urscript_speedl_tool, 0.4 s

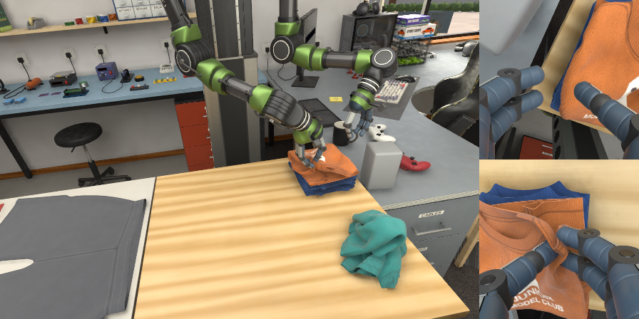R 198 509 743, 19 98 4, -96 19 -22, 0, tips 0 -8 146, 12 7 148, -12 6 147. L 367 475 854, -5 100 -3, -86 -5 -51, 26, tips 0 22 146, 12 -21 147, -12 -21 146. Base. Camera 632, -4 55 84, 100 7 0

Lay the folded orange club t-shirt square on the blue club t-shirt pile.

speedl(in_tool([0.000, 0.004, 0.001, 0.02, 0.00, 0.00]), a=5) # right
rq_move(255) # right
set_thumb([0.000, 0.000, 0.000]) # right
set_index([0.000, 0.000, 0.000]) # right
set_middle([0.000, 0.000, 0.000]) # right
speedl(in_tool([0.000, 0.000, 0.000, 0.00, 0.00, 0.00]), a=5) # left
rq_move(204) # left
set_thumb([0.000, 0.000, 0.000]) # left
set_index([0.000, 0.000, 0.000]) # left
set_middle([0.000, 0.000, 0.000]) # left
set_base([0.000, 0.000, 0.000])
